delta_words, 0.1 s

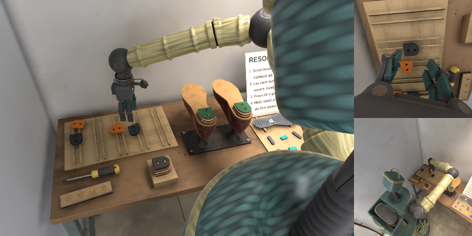R -172 690 787, 1 100 0, -6 0 -100, 62. Base. Camera 822, 2 67 74, 100 -3 0

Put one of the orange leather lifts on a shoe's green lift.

R left 32 down 24 away 7 ccw 9 tipleft 1 B500500500
